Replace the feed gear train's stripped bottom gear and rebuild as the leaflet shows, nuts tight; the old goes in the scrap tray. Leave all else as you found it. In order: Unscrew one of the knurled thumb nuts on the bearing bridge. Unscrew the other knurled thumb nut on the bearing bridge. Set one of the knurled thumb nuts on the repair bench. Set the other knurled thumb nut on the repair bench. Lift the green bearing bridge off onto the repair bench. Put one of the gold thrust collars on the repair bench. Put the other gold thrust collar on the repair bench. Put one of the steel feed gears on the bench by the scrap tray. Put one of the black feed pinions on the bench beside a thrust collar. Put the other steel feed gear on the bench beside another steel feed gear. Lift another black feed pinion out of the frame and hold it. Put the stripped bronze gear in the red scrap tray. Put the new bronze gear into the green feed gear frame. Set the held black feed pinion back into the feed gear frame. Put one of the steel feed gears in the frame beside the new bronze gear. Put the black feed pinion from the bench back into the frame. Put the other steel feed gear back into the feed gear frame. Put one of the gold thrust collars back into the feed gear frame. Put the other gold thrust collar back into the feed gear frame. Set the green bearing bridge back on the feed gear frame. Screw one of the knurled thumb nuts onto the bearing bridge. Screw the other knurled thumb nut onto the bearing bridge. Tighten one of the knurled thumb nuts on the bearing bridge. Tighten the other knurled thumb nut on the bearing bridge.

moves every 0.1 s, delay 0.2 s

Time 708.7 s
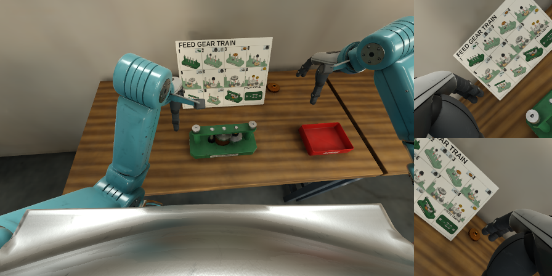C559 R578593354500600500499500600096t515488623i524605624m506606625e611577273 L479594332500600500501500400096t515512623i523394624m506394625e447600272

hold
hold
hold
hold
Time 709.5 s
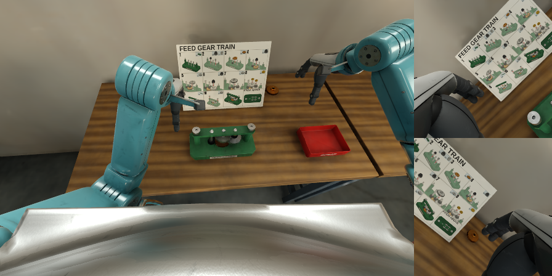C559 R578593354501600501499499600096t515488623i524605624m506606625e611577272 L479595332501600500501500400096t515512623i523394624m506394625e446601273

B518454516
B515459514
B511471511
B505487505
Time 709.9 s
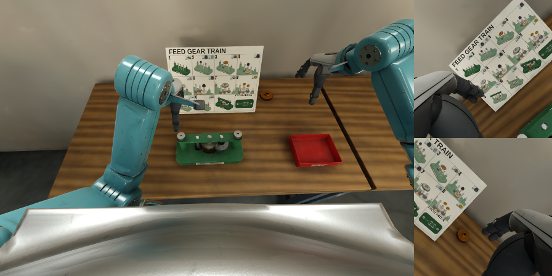C559 R578594354500600500499500600096t515488623i524605624m506606625e609577271 L479595332500600500501500400096t515512623i523394624m506394625e444600272

hold
hold
hold
hold
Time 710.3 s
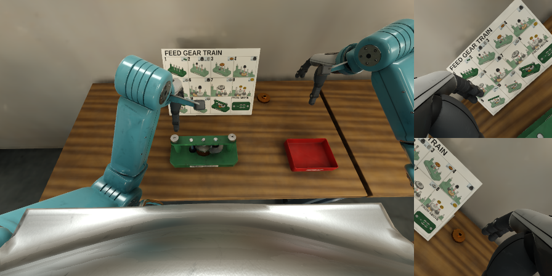C559 R578593354500600500499500600096t515488623i524605624m506606625e612577273 L479595332500600500501500400096t515512623i523394624m506394625e447600273

hold
hold
hold
R495503498500501500500t500504501i500493501m500496500 L499503500500503500500t500496501i501507501m500504500
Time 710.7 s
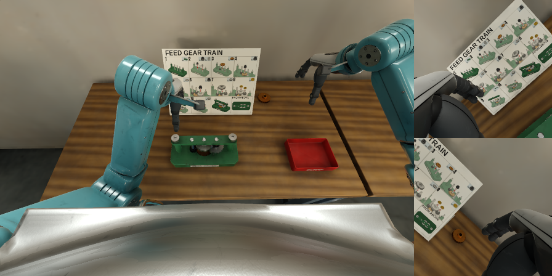C559 R578593354500600500499500600096t515488623i524605624m506606625e611577273 L479595332500600500501500400096t515512623i523394624m506394625e446600272

R489508496500503500500t500509501i500487501m500490500 L499506501500506500500t500491501i501513501m500510500
R478515492500506500500t500511501i500486501m500488500 L497511501500512500500t500489501i500514501m500512500e477503497
R467521488500509500500t500513500i500489500m500488500 L495517501500518500500t500487500i500512500m500512500e460501499
R457527485500512500500t500512500i500489500m500488500 L492524502500526500500t500488500i500511500m500512500e444497498
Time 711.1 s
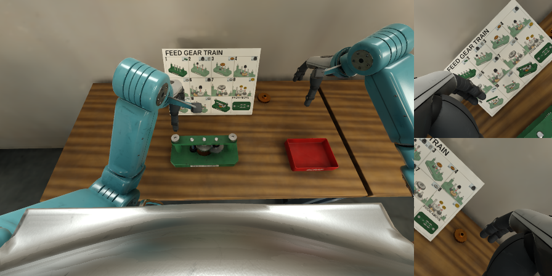C559 R573597352500600500504500600084t515496624i524593626m506597625e608580273 L478597332500600500491500400084t515504624i524407626m506403625e441601271

R452531483500514500500t500512500i500490500m500488500 L491530502500532499500t500488500i500510500m500512500e441494494
R450532482499515499500t500506500i500496500m500490500 L490535502500537499500t500494500i500504500m500506500
R450532481499514499500t500505500i500497500m500495500 L489538502499541499500t500495500i500503500m500505500
R450533481500514500500t500501500i500499500m501500500 L489537502500540499500t499500500i500501500m500501500
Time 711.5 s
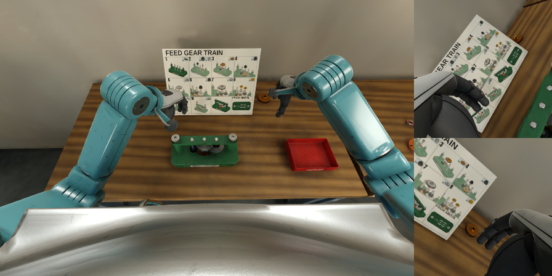C559 R551611344500600500526500597057t515510624i524582626m506582625e595590274 L475612333499600500443500418058t515490624i524418626m506416625e419599269

R451533482500514500500t500509499i500494499m500497499 L490533503500535499500t500491499i500506499m500505499
R455529483500513500500t500501500i500499500m500499500 L492527502500528499500t500499500i500501500m500502500
R462524486500511500500t500506500i500497500m500496500 L494520502500522499500t501492500i500503500m500504500
R474517490500507500500t500498500i500502500m500500501 L496514501500515500500t500502500i500498500m500500501
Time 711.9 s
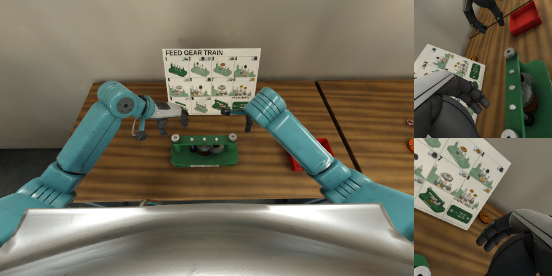C559 R531624337500600500544500590050t515515624i524579625m506580625e577599272 L471625334500600500411500454050t515486624i524422625m506420625e409595269

R485510494500504500500 L498509500500509500500i500498500
R493505497m500501500 L500504500500504500500
hold
hold
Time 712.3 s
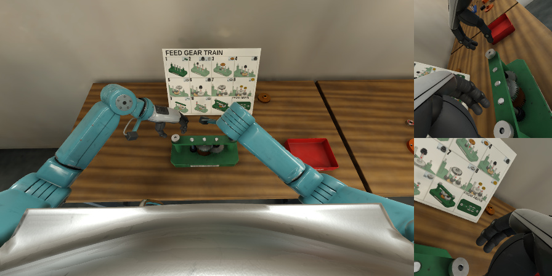C559 R525627335500600500549500587051t515514624i524580625m506580626e569601271 L470628334500600500406500465051t515486624i524420625m506420626e408594271

L500500500500500500500
R500501501t500503500i500497500m500497500 L500501500t500497500i500503500m500503499
R500506501t500505500i500495500m500495500 L500506500t500495500i500505500m500506499
R500511501m500495500 L500511500i500505500
R500516501t500505500i500495500m500495500e502501498 L500516499t500495500i500505500m500505500
R499519501i500495500m500495500e502501498 L500519499i500505500m500504500
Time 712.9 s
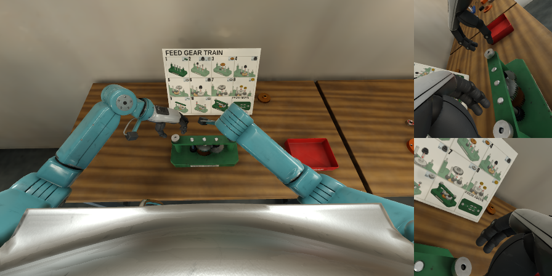C559 R525629335500600500549500587045t515516624i524577625m506576625e569602270 L470629334500600500406500465045t515484624i524423625m506424625e408595270

R499518501t500503500m500495500 L500518500t500497500i500505500m500504500
R500515501t500503500i500496500m500495500 L499514500t500497500i500505500m500504500
R500508500t500503500i500496500m500495500 L499508500t500496500i500505500m500504500
R500503500t500504500i500496500m500495500 L500503500t500496500i500505500m500504500
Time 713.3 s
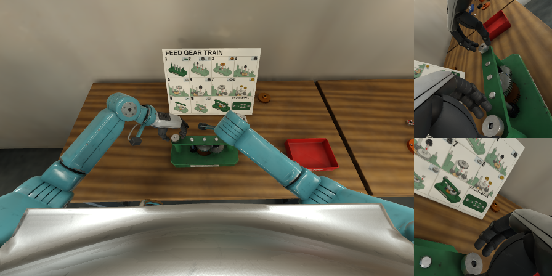C559 R524636335500600500549500587036t515520624i524571625m506570625e569602269 L470636334500600500406500465036t515480624i524429625m506429625e409596268

Rt500504500i500496500m500495500 Lt500496500i500505500m501499500
Rt500504500i500496500m500499500 Lt500496500i500506500
Rt500499500i500496500 Lt500496500i500500499
Rt500501500i499500500m500498499 Lt500494499i499504499m500504499
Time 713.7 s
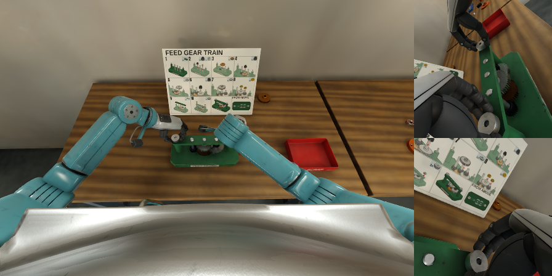C559 R524638335500600500549500587028t515524624i524567625m506566626e569602269 L470638334500600500406500465028t515476624i524434626m506431625e409596268

Rt501514497i499495498m500492497 Lt501481495i498511497m499511497
Rt502527491i498488496m499486494 Lt503470488i497518494m499516494
Rt503536486i498483494m499482492 Lt503470489i497518494
Lt502478493i498513496m500510497
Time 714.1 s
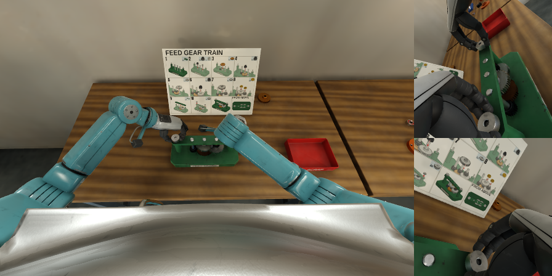C559 R524638335500600500549500587024t516526624i524565625m506565625e569602269 L470638334500600500406500465023t516472624i524435625m506433624e409596268

Ri498483494m499482492
R500499500500499500500 L499500500500499500500
R500499500500493500500 L499500500500493500500m499510496
R500499501500486500500 L500500500500485500500
R500499501500476500500 L500500500500476500500t502475491i498515495m499512495
R501499501500468500500 L500500500500468500500t502476491i498514495e513514477
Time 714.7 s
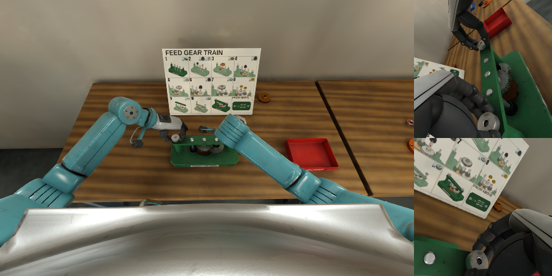C559 R524638335500600500543500590023t516526624i524564625m505564625e572602268 L470638334500600500409500458023t516473624i524435626m506433625e409597266

R501499501500459500500 L500500500500460500500t502477492
R501499501500453500500e547477509 L499500500500454501500t502478493m500511496
R501499501500451501500 L499500500500451501500t502475491i497515495m500512495
R501499501500450501500 L499500500500450501500t503472489i497517494m499514494e534511486
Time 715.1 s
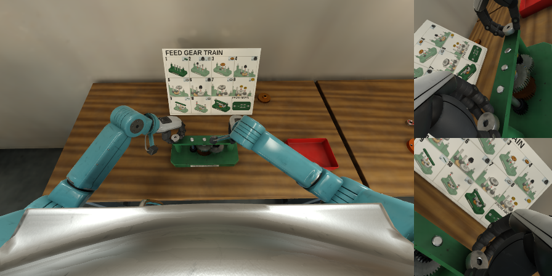C559 R524638335501600500493500600023t516526624i525564625m504563625e588596270 L470638334501600500441500419023t515472624i525435625m506433625e418604255

R501499501500450501500 L499500499500450501500t503469487i496518493m499516493e519503503
R501499501500453501500 L498500500500453501500e511498516
R501498502500470501500 L498500499500470500500e507498514
L498500499500488501500
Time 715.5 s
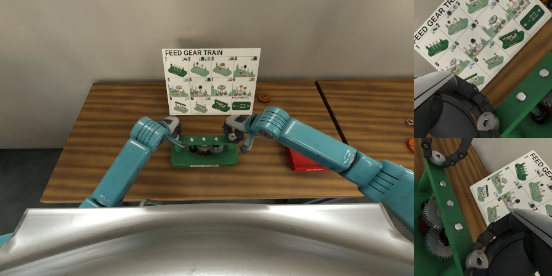C559 R524638335500600500429500570022t517526624i525564625m504563625e601583278 L470638334501600500509500400023t515472624i524435625m506433625e428607254

Rt500534486m501484493 L498500499500498501500
hold
Rt499526491i497487496m501488495 Lt502477492i498515496m499512496
Rt499509498i499496499m500495498 L498499499t500492498i500505499m500504499e495498503
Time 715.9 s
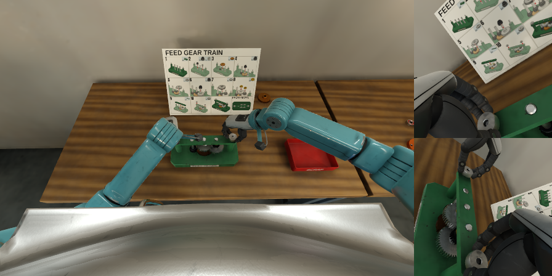C559 R524638335500600500418500557023t518526624i525564625m505564625e602581279 L470638334501600501527501404023t516472624i523435625m506433625e430606256

Rt500499500i500501500m499500500 Lt500501500i500499500m500499500e492497506
Rt500499500m499501500 Lm500499500
R500499501t500499500i500501500m499502500 L498501500t499501500i499498500m500498500e493497506
R495501503t499499500i500502500 L497502506t499501500i499498500m500498500
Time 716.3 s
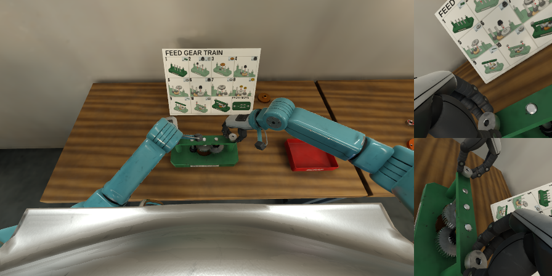C559 R524638335500600500418500557027t518524624i525566625m505565625e602581279 L470638334500600501527501404027t517474624i524433626m506431625e428606257

R490502505t499496500i500505500m500506500 L497503512t499506500i499495500m500495500
R493502509t498497499i499506500m501506500 L501502514m500496500e501497513
R497501512t498501499m501505500 L505502513t499500499i501497499m500499500e501496515
R497501514t497506499m501503500 L505501513t500495499e500495515
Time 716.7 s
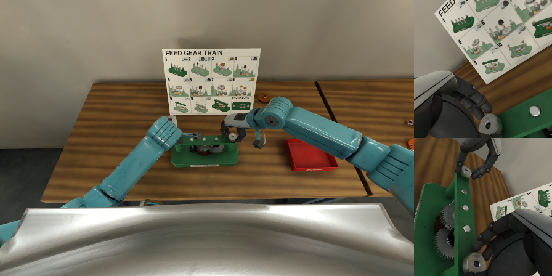C559 R522638338500600500418500557041t518514625i525571625m505570625e599582282 L470638338500600500527500404042t515485624i523428626m506427625e427605262

R493501513t496510499 L503500514t501491500m500501500e499494514
R488500509t497512499m501501500 L497500514t501488500e498495511
R485500504t500514499 L491501513t499485499e496496508
R484500498t504514500 L486501509t496485498
